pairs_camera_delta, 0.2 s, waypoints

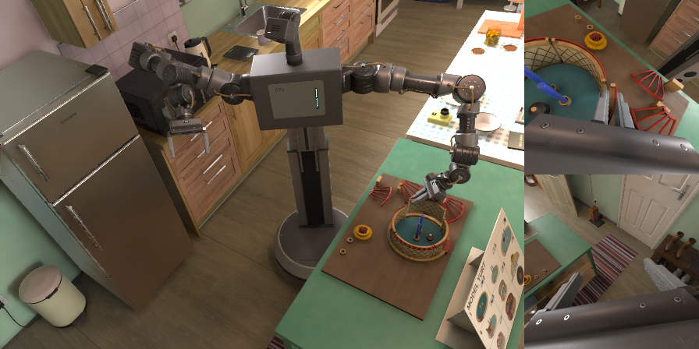R -256 -78 1420, 17 98 -10, -96 14 -23, 110. L 628 104 1638, -59 55 59, 3 -71 70, 11. Base. Camera 1437, -15 -70 -70

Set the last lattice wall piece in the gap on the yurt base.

R: position x=+0 y=+0 z=+0 | L: position x=-3 y=+10 z=+1 rotation rx=-0.2 ry=+0.0 rz=-0.3 grip=-11 | base forward=+0 left=+0 turn_left=+0.0
